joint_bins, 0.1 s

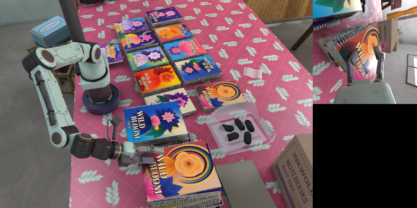R joints 117 54 42 78 -38 48 31, 170 -463 250, 84 -1 -54, 54 0 84, 44. Camera 127 -778 847, 11 64 -76, 98 -19 -2

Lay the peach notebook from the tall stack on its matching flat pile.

135 127 128 131 124 131 127 124
